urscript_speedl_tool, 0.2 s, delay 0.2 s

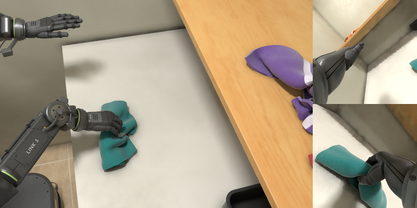R -113 801 490, 29 95 9, 93 -30 23, 21, tips 13 22 105, 18 56 105, 4 55 106, -10 51 102, -23 52 92. L -263 639 699, 60 79 15, -77 61 -20, 25, tips 47 -87 63, 22 -121 81, 3 -129 86, -15 -122 82, -33 -103 71. Base. Camera 851, 3 81 59, 100 -4 0

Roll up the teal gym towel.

speedl(in_tool([0.000, -0.024, 0.016, 0.27, -0.01, 0.02]), a=5) # right
rq_move(197) # right
set_thumb([0.000, 0.000, 0.000]) # right
set_index([0.000, 0.000, 0.000]) # right
set_middle([0.000, 0.000, 0.000]) # right
set_ring([0.000, 0.000, 0.000]) # right
set_little([0.000, 0.000, 0.000]) # right
speedl(in_tool([0.000, 0.000, 0.000, 0.00, 0.00, 0.00]), a=5) # left
rq_move(175) # left
set_thumb([0.000, 0.000, 0.000]) # left
set_index([0.000, 0.000, 0.000]) # left
set_middle([0.000, 0.000, 0.000]) # left
set_ring([0.000, 0.000, 0.000]) # left
set_little([0.000, 0.000, 0.000]) # left
set_base([0.000, 0.000, 0.00])
